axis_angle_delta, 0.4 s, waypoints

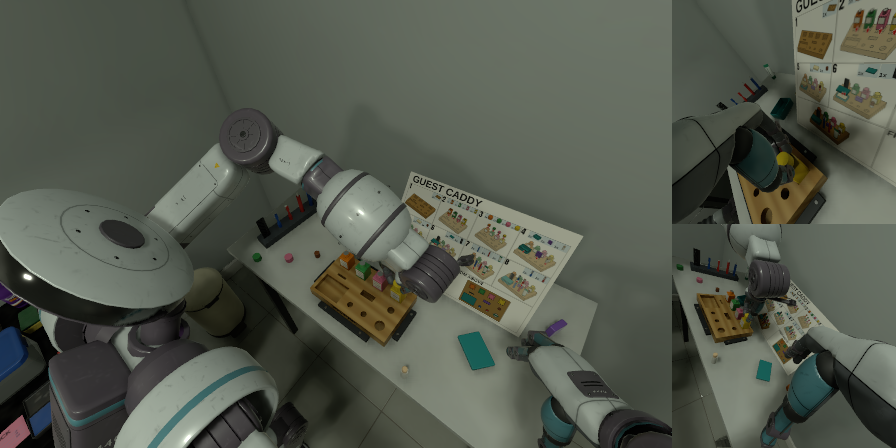R 453 -566 1064, 0 1 -100, 83 56 0, 119, tips 21 -14 152, 30 130 154, 6 130 155. L 589 -246 906, -1 0 -100, -38 -93 0, 19, tips 22 -38 153, 33 -77 154, 9 -78 154. Camera 221 -454 1634, 45 50 -74, 63 -76 -13

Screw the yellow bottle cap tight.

right position: 0.0 0.0 0.0; rotation: -0.66 0.75 0.01 0.1; thumb: 0.0 0.0 0.0; index: 0.0 0.0 0.0
left position: 0.0 0.1 -0.2; rotation: -0.01 -0.01 -1.00 46.6; gripper: 0.4; thumb: 0.0 -1.3 -0.3; index: -0.1 0.5 -0.2; middle: -0.1 0.7 -0.2
